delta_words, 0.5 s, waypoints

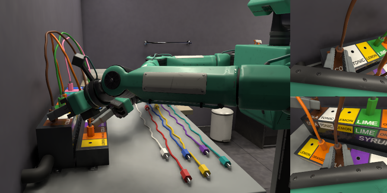R -159 261 738, -70 46 -55, -62 0 79, 19. L -229 196 616, -85 45 28, 31 0 95, 20. Base. Camera 335, 0 23 97, 100 0 0

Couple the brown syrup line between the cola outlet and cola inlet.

R left 1 down 3 tipaway 1 tipright 1 close 19 L left 1 down 3 near 1 tipright 1 close 19 B500500500
